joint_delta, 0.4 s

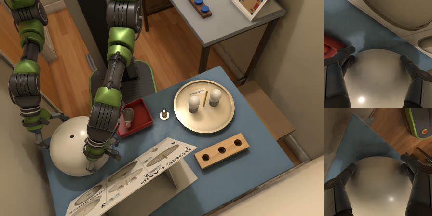R joints -2 -4 102 -14 -58 -139, 530 -203 56, 12 19 -97, -86 52 -1, 102, tips 0 -60 145, 12 58 147, -12 61 146. L joints -19 31 55 24 -52 150, 656 -32 58, -6 -7 -100, 74 -67 1, 102, tips 0 60 145, 12 -58 147, -12 -61 147. Torso joints 659. Base. Camera 933 168 868, -46 5 -89, 20 98 -5

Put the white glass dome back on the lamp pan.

R499502511507492495485t500501500i500500500m500492501 L497497518501483505485t500496501i500502500m500505501 B500500500
